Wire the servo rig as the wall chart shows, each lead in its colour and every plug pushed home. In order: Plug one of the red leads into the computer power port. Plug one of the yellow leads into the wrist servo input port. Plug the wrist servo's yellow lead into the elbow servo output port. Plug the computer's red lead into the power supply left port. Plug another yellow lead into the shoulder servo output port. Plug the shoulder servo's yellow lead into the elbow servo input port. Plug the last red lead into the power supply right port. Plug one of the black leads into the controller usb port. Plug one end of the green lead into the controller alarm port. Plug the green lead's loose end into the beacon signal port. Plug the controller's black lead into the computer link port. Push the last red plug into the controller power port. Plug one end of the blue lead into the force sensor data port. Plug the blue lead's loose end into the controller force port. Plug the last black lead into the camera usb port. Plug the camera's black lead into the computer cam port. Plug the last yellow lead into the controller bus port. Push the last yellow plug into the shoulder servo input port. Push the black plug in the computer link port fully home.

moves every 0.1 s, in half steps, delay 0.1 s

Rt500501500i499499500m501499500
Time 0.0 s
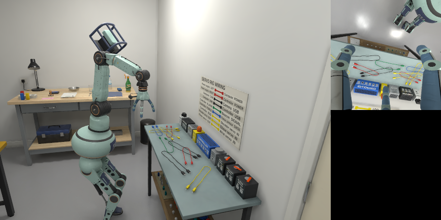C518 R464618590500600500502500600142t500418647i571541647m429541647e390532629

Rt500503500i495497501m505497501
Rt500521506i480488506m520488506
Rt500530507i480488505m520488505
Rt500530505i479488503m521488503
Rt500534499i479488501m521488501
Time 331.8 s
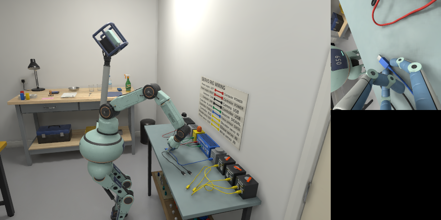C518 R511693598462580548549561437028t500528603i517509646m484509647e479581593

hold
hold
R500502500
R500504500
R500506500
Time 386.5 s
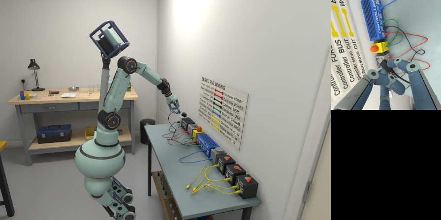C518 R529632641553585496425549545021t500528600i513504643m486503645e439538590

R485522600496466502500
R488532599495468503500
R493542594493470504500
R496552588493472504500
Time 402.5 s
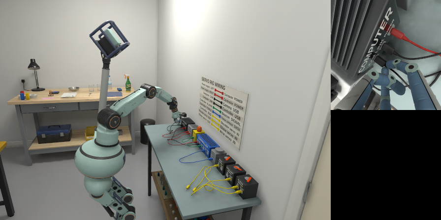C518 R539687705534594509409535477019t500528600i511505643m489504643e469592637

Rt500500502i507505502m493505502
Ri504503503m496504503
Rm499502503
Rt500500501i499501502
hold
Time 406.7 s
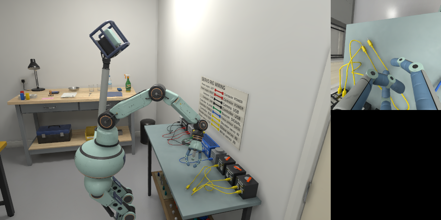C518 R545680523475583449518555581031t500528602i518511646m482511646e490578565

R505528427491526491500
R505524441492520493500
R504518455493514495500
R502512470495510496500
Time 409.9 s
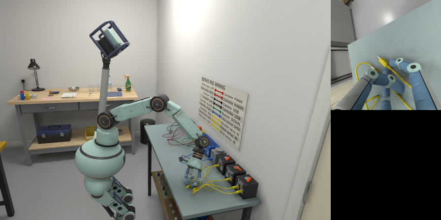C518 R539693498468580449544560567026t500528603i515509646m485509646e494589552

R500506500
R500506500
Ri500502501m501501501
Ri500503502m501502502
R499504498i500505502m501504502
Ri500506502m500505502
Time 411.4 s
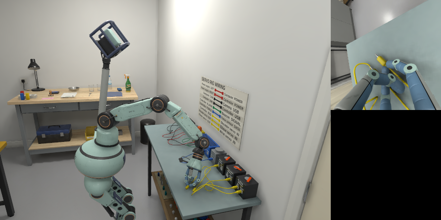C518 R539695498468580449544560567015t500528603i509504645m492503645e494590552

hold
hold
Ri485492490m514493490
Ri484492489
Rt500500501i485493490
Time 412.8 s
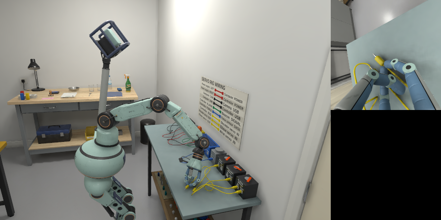C518 R539694498469580449543560568014t500528601i508500643m492499643e494590552

R502442517498476501500
R504446521497468499500
R506448524497466499500
R504448525497466499500
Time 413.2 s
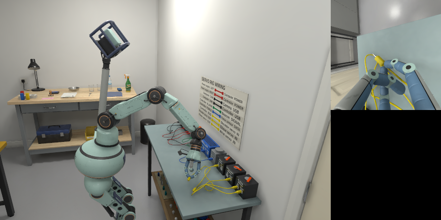C518 R540682502481580443528560575013t500528601i508500643m492499643e489578556

R502452526497466499500
R503456528499464498500
R503462532500464500500
R501468536499466503500
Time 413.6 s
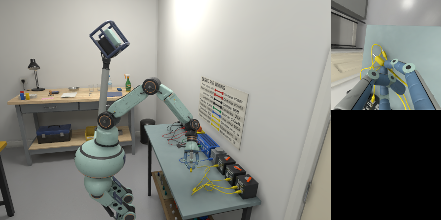C518 R542671508498579439508561579013t500528601i508500643m492499643e481565562

R500476538499466503500
R499480541501464502500
R497482542501464502500
R496486545499466503500
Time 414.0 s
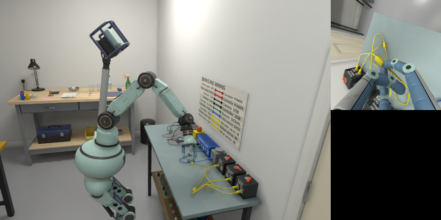C518 R542666516513579440485561578013t500528601i508500643m492499643e474557566

R497492547500466504500
R498496548503466505500
R496498549503466505500
R496500552502464504500
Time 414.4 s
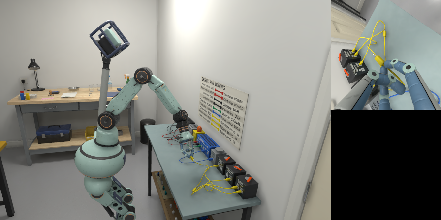C518 R542664527526580446464560571013t500528601i508500643m492499643e467552570

R497502551502464504500
R499504550502466504500
R504504550504466503500
R508506550504464503500
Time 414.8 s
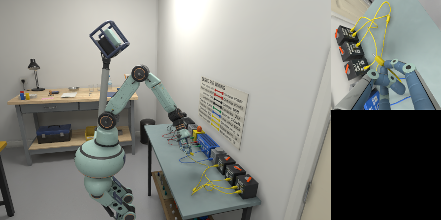C518 R542665539537581455444558559013t500528601i508500643m492499642e463548573

R512508548502464504500
R515510546502464504500
R518514547504464503500
R521516545504466503500
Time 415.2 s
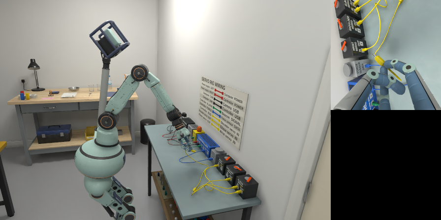C518 R545667550546583468429556542013t500528601i508500643m492499642e462547574

R527520542504464503500
R531522542503464501500
R535522540503464501500
R537522541503464501500
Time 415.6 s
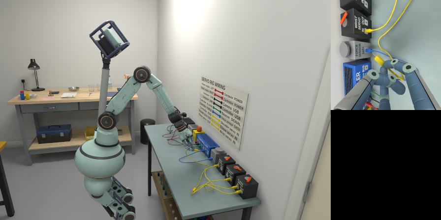C518 R552672560551584482419554523013t500528601i508500643m492499642e465550574

R539524540503464501500
R538524539503466501500
R534524534503466501500
R528524528501466502500
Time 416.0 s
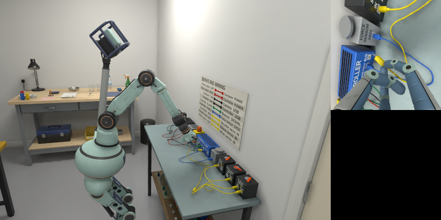C518 R560678569553585498415553501013t500528601i508500643m492499642e472555574

R520524517501470502500
R512524510502474504500
R506520503502480504500
R503516501501486502500
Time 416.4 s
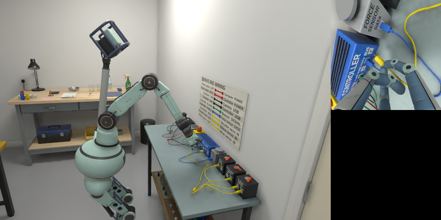C518 R563683573550586510416551482013t500528601i508500643m492499642e478561573

R502508499
hold
hold
R508508503502496499500
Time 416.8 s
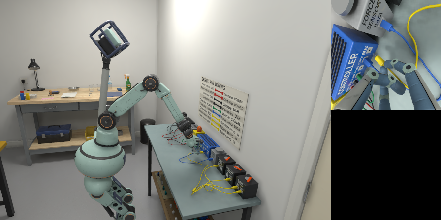C518 R563685573549586512416550479013t500528601i508500643m492499642e479562572

R517516507503492496500
R520516508501492497500
R518512509501494497500
R514504506
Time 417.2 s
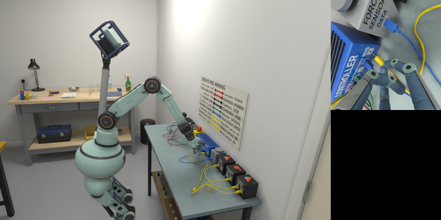C518 R567688575550586515418552475013t500528601i508500643m492499642e482565571

R510500502
R509500500
R510500502
R508498503
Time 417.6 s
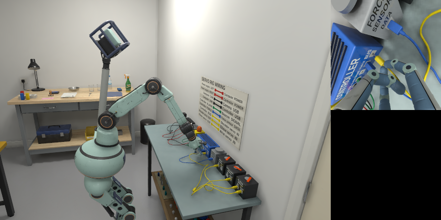C518 R569688575550585516419553475013t500528601i508500643m492499642e483567571

R508498503
R505500502
hold
hold
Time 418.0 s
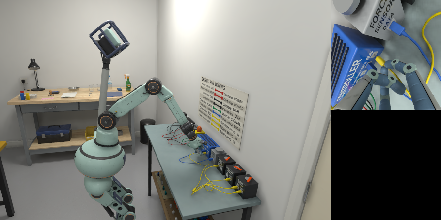C518 R570688576550585516419553475013t500528601i508501643m492501643e484568571

hold
R504500500
R509500500
R511498499
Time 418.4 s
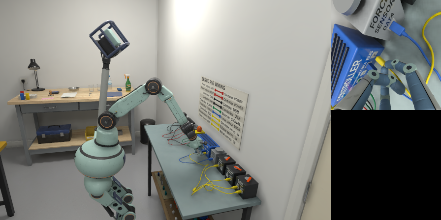C518 R570688575550585516419553475013t500528601i508502644m492501643e484568571

R512494501500500500500
R509494504
R508498507
R511502508t500500501
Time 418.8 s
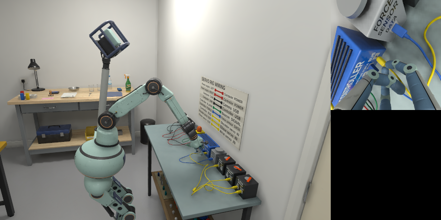C518 R571687576550585516419552475014t500528601i508503644m492503643e484568571

R512504505t500500502i487494492
R512504501
R513502500
R515498499
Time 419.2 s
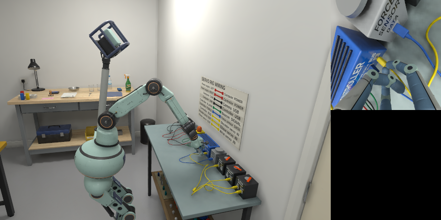C518 R572688576550585516418552475015t500528603i508505644m492504643e484569572

R514496502t500500498i487492491m514493491
R512498505
R511500508
R511504508
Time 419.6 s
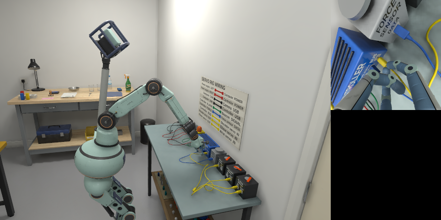C518 R572687576550585516418552475016t500528601i508506644m492506644e484569572

R511506503
R511504499
R513502500
R513500500
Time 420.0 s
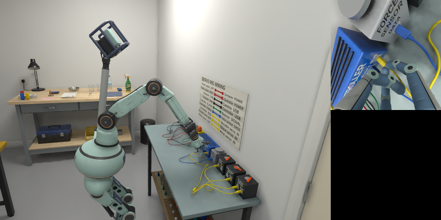C518 R573688576550585516418552475015t500528601i508504644m492504643e485569572

R513498500
R513498502
R512500505
R513502507
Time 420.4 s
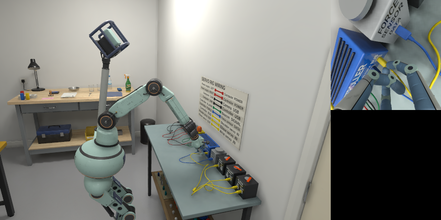C518 R573687576549585516418552475016t500528601i508506644m492505643e485569572

R513504504
R514506502
R513504500
R515502499
R516502501
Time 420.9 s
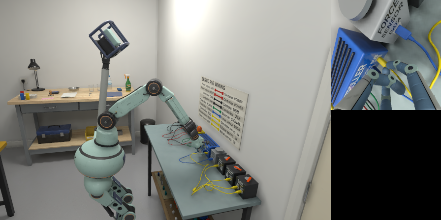C518 R573688576550585516418552475016t500528601i508506644m492505643e485569572

R515502503
R513502504
hold
hold
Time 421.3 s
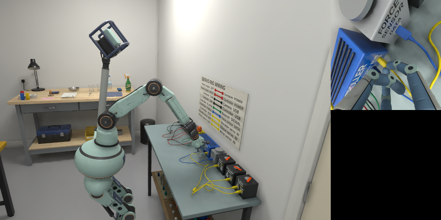C518 R573687576549585516418552475016t500528601i508506644m492506644e485569572

hold
R510502502
R504502500
R500502500
R497502499
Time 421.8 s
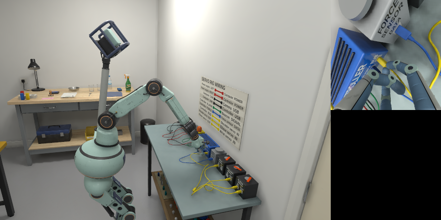C518 R573688576550585516418552475015t500528601i508505644m492504643e485569572

R496502497
R495500498
R495500498
Rt500500501
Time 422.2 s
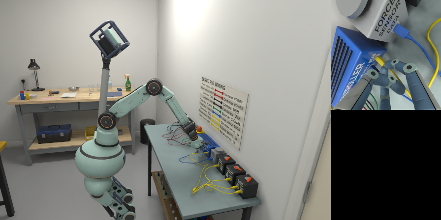C518 R572688576550585516419552475013t500528601i508501643m492500642e484569572

Rt500500499m513499493
Ri487498493
hold
Rt500500501
Ri506504501m493504502
Ri508505499m491505500
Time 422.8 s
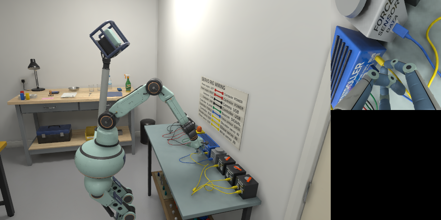C518 R572688576550585516419553475013t500528600i508500643m493499642e484568571

Rt500500501i508505499m492505499
Rt500500502i509506502m490507502
Ri503504504m496505504
Ri500503504m500504504
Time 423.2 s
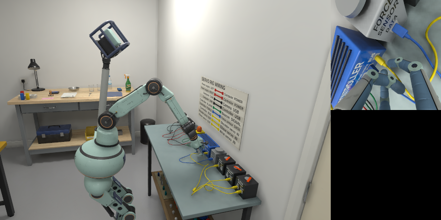C518 R572688576550585516419553475026t500528602i516505642m484505642e484568571

Rt500500498i497501502m503501502
hold
Rm502500500
Ri499501500
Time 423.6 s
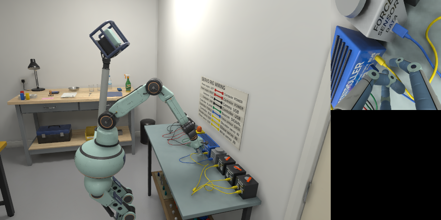C518 R572688576550585516419552475026t500528601i515508646m484508646e484568571

hold
Rt500500501
Rt500500502
R497496499
R486476491500504500500
R475456482500510500500
R476460472497520499500
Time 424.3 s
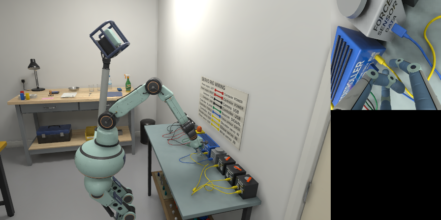C518 R570686575550585515418552476026t500528603i515509646m485508646e482566571

R484474465496530497500
R490484464495536496500
R491488462495536496500
R492490459495536496500
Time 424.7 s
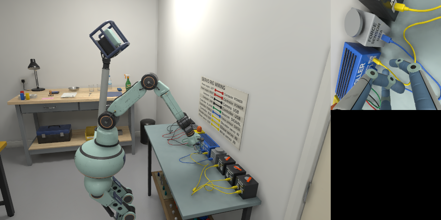C518 R567679568554584503416554492026t500528603i515509646m485508646e477560572

R491492457496536497500
R492494459496536497500
R491496457495536498500
R491496457495536498500
